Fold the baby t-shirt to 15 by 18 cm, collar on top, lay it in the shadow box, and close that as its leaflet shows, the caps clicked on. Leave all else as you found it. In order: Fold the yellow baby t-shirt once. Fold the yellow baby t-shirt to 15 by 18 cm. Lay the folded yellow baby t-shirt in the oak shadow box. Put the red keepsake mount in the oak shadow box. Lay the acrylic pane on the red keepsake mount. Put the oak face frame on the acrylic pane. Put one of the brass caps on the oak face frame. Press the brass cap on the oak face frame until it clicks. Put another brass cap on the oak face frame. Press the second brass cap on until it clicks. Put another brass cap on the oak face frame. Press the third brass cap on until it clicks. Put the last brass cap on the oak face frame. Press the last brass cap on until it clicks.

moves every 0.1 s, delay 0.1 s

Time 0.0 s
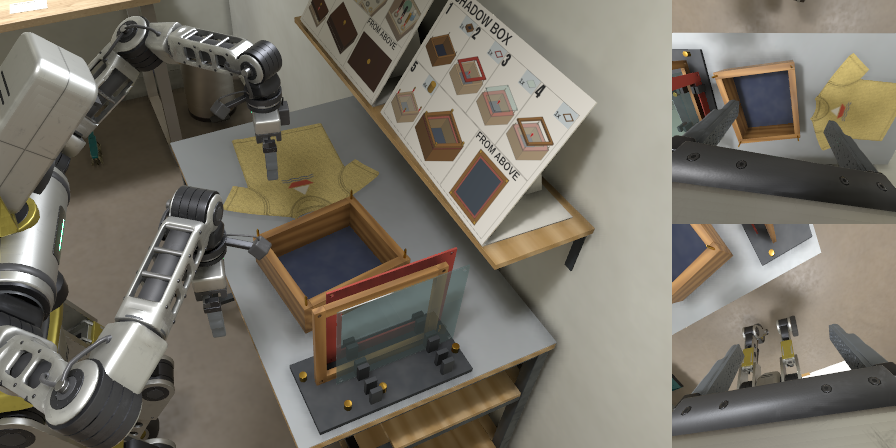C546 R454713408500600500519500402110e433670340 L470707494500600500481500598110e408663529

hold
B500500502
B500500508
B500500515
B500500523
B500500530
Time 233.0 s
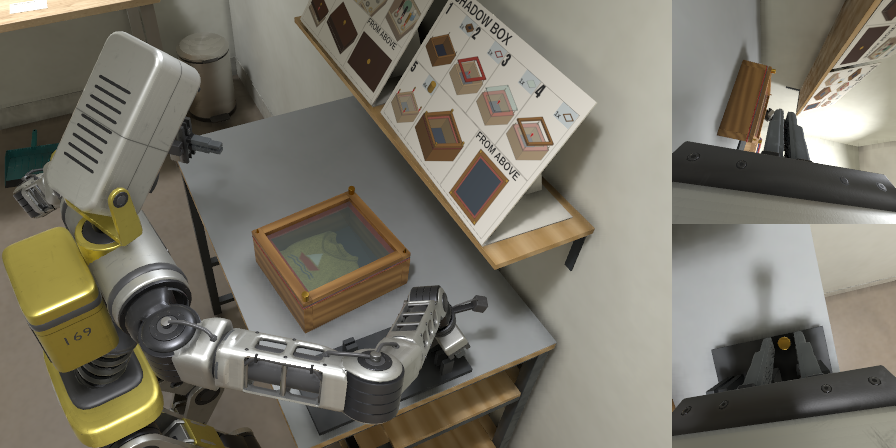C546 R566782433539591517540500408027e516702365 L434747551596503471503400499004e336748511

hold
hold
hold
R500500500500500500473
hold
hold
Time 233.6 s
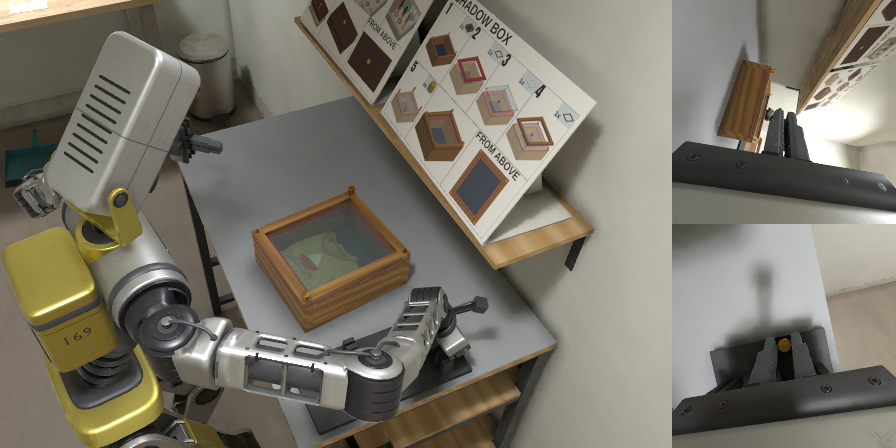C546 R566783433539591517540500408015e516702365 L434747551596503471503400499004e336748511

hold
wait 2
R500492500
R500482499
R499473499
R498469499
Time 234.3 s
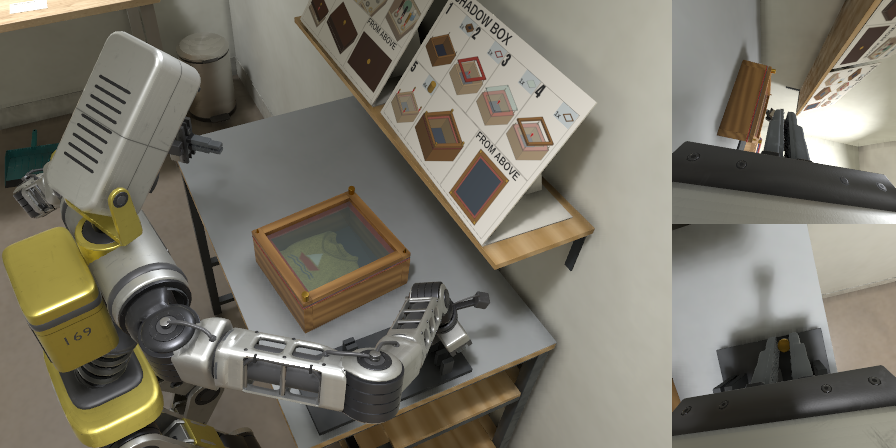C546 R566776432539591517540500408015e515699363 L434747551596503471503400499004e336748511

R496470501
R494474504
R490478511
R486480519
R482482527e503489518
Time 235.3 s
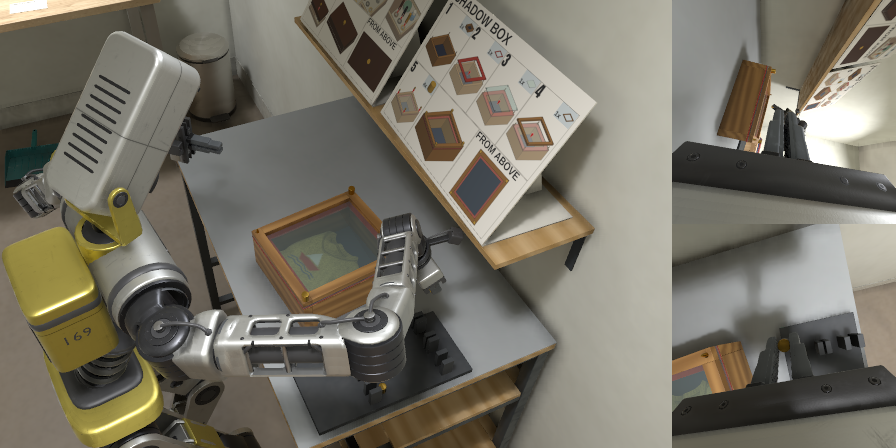C546 R552755455539591517540500408015e516689377 L434747551596504471503400499004e336748511

R486496531
R487497532
R487498532
R488498531
R491500528
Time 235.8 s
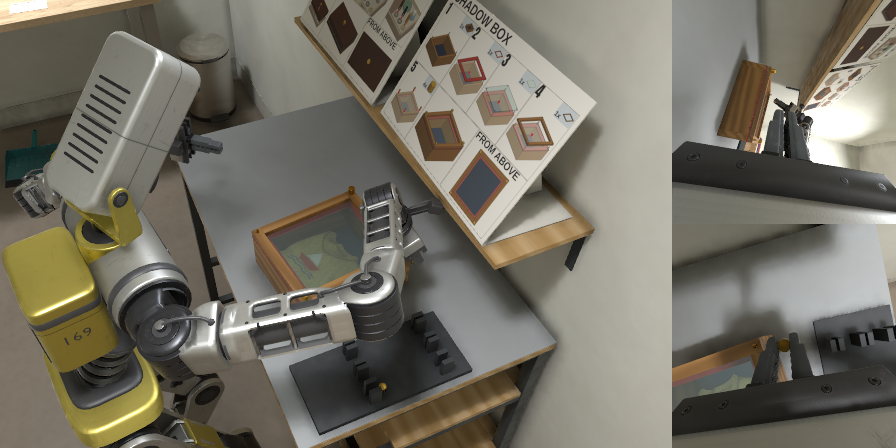C546 R545753473538591517540500408015e516688393 L434747551596504471503400499004e336748511

R493503523
R495504516
R497503510
R499502505
hold
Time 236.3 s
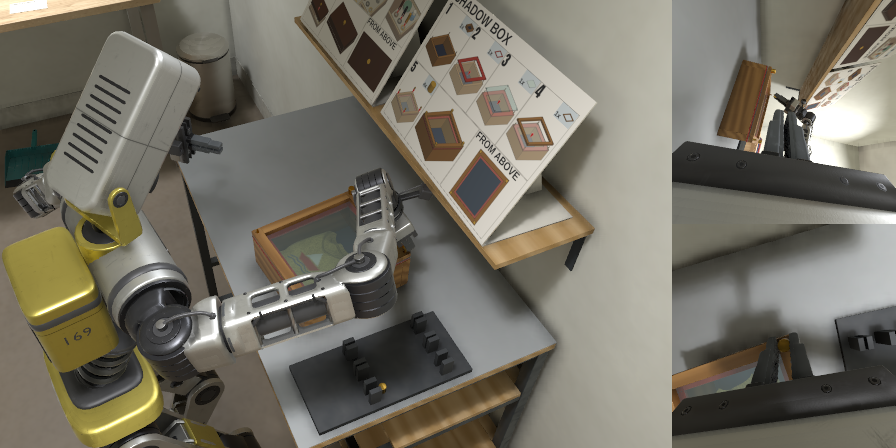C546 R542755481539591517540500408015e514690401 L434747551596503471503400499004e336748511

hold
R500500500
hold
R500501500
R500502500
R500504500
R500505500
R500505500
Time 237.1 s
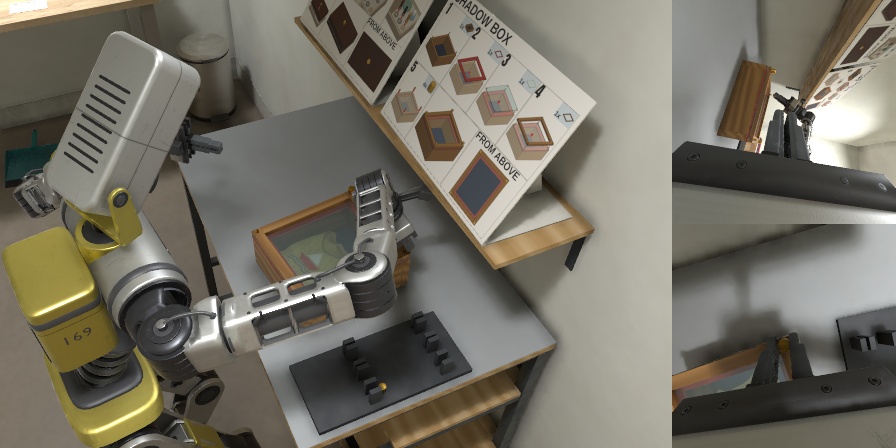C546 R542756481538591517540500408015e514691401 L434747551596503471503400499004e336748511

R500504500
R500504500
R500504500
R500503500
R500503500
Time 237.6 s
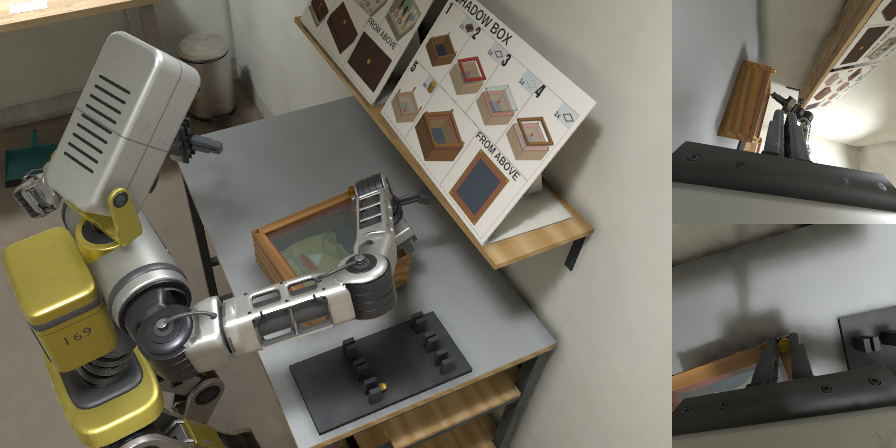C546 R542758481539591517540500408015e514692402 L434747551596503471503400499004e336748511

R501503500
R501503500
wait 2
R500502500
R500501500500500500510
R500501500500500500509
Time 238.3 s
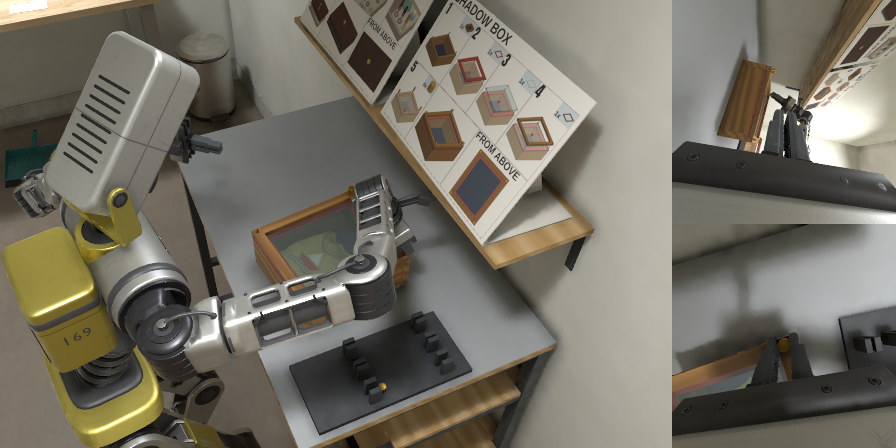C546 R542759481539591517540500408017e514692402 L434747551596503471503400499004e336748511

hold
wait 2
R500499500
R500498500
R501495500
R502492500
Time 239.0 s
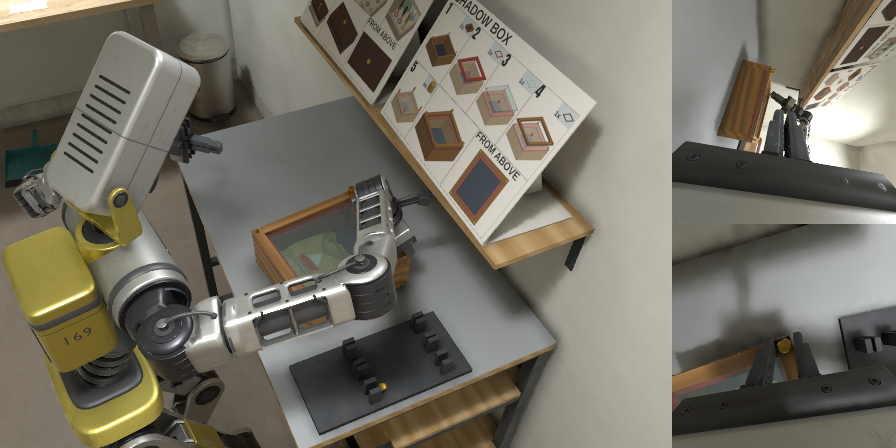C546 R543759481539591517540500408024e514692402 L434747551596503471503400499004e336748511

R502491501
R502492501
R501495501
hold
hold
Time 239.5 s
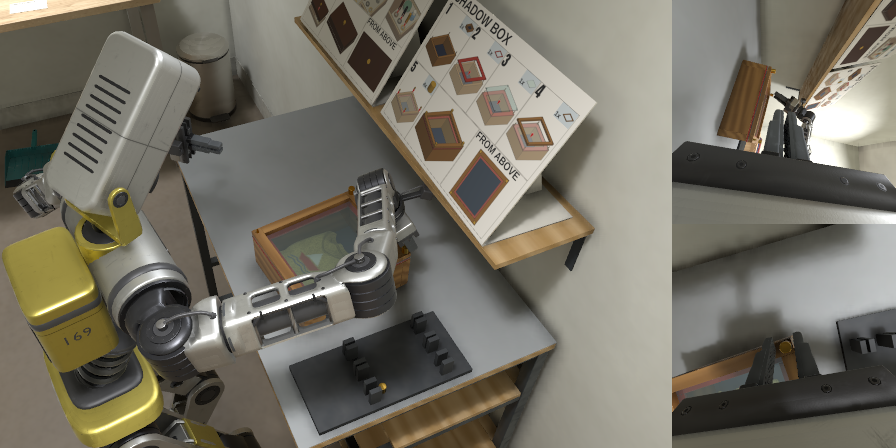C546 R543755481539591517540500408024e514690402 L434747551596503471503400499004e336748511

R500500500500500500490
hold
hold
hold
R500500500500500500486
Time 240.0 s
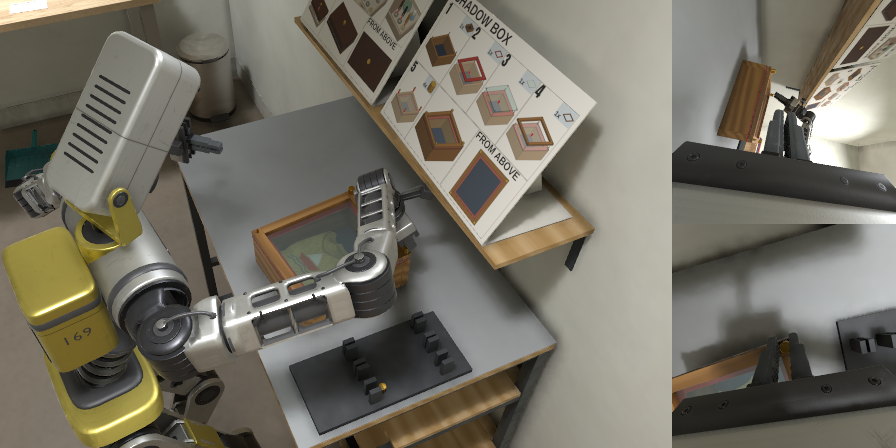C546 R543755481539591517540500408014e514690402 L434747551596503471503400499004e336748511

hold
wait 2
R500501500
R500502500
R500504500
R500504500
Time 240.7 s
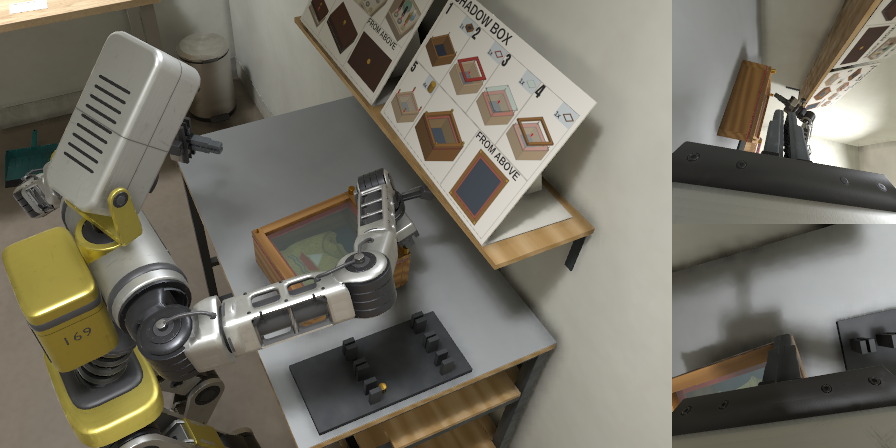C546 R543756481539591517540500408000e514691402 L434747551596503471503400499004e336748511

R500504501
R500506501
R501507500
hold
hold
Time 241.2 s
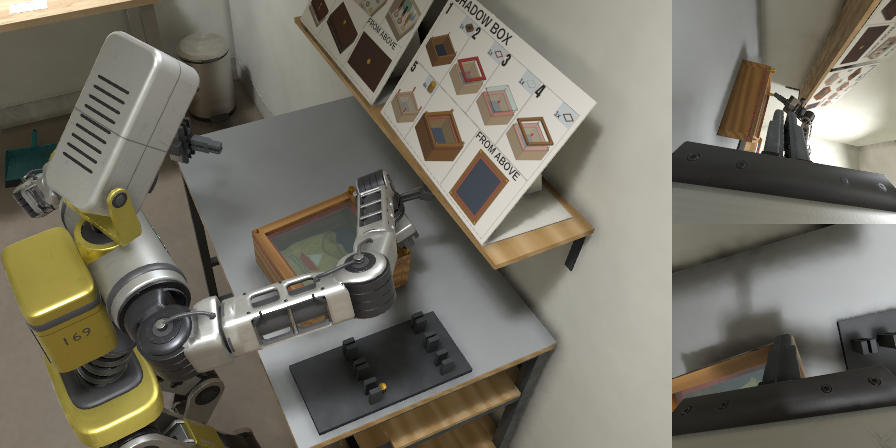C546 R544756481539590517540500408000e514691402 L434746551596503471503400499004e336748511

R501509500
R501510501
R501511500
R501512500
R501513500
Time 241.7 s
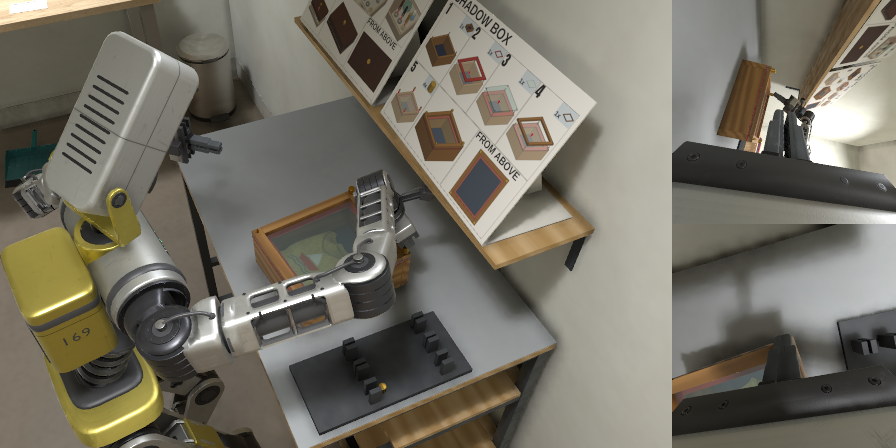C546 R544756481539590518540500408000e514691402 L434746551596503471503400499004e336748511

R501514500
R501514500
R501514500
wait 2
R501510500
R500506500e499498501
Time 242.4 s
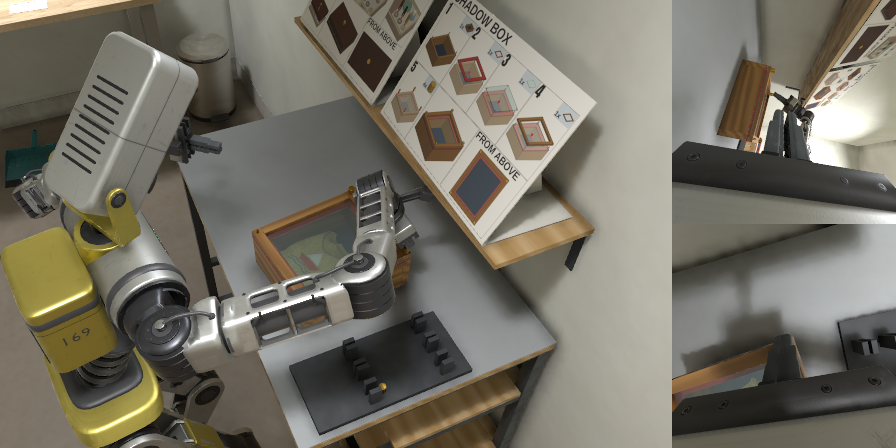C546 R544756481539590518540500408000e514691402 L434746551596503471503400499004e336748511

R499502499
R499499499500500500524
R499498500
R500497500
hold
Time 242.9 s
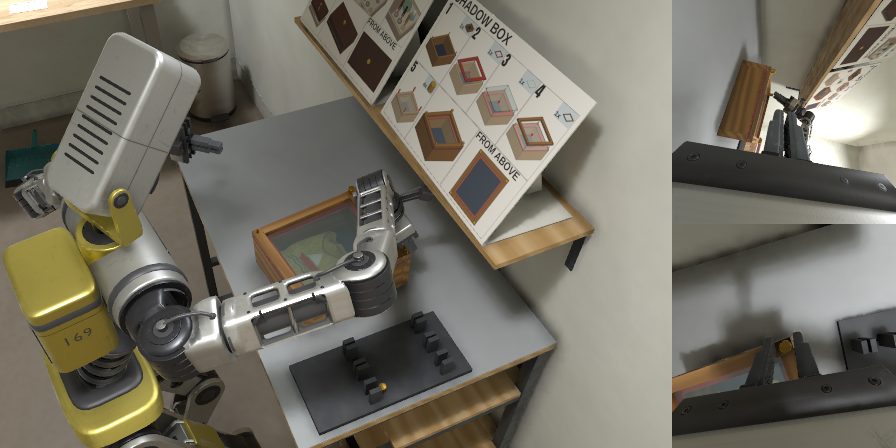C546 R543756481539590517540500408024e514690402 L434747551596503471503400499004e336749511

R500501500
R499504500
R499507499
R498508499
R498508499
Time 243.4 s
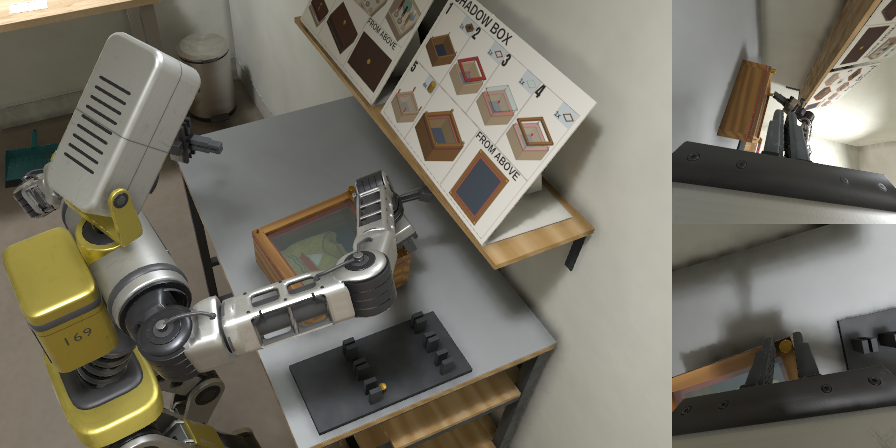C546 R543757481539590517540500408024e514691402 L434747551596504471503400499004e336749511

R499505500
R500502500
hold
hold
R500500500500500500476
hold
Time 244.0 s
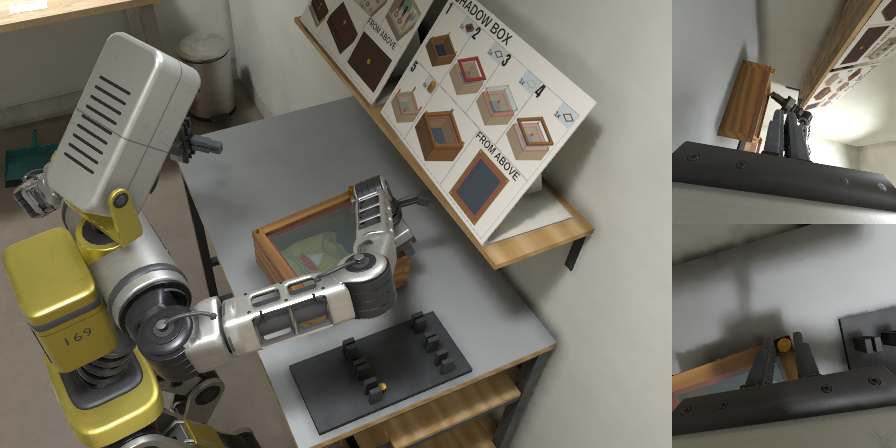C546 R542759481539590517540500408024e514691402 L434747551596503471503400499004e336749511

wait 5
R500499500
R500498500
hold
hold
R500499500
R500500500500500500510
R500500500500500500509
